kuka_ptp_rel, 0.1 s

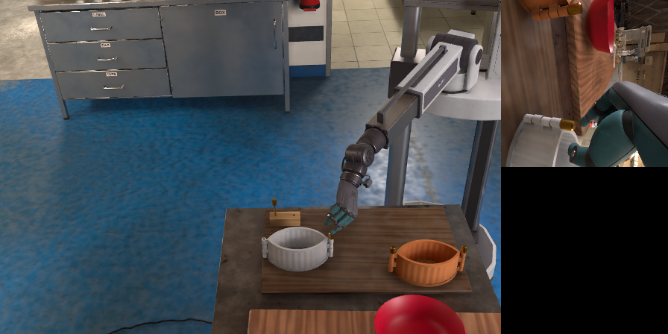R joints 19 82 178 17 -28 -78, 830 -262 965, 38 -58 -72, 84 54 1, 11, tips 15 26 122, 15 69 123, 7 34 85, -8 31 78, -18 32 69. Torso joints 708. Base. Camera 2151 25 2121, -76 -31 -57, -33 94 -6

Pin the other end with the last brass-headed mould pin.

PTP_REL {A1 1.62, A2 0.47, A3 -3.1, A4 2.21, A5 -0.96, A6 -2.75}
GRIP(11.8)
SET_middle({middle_x 0.8, middle_y 1.4, middle_z -0.3})
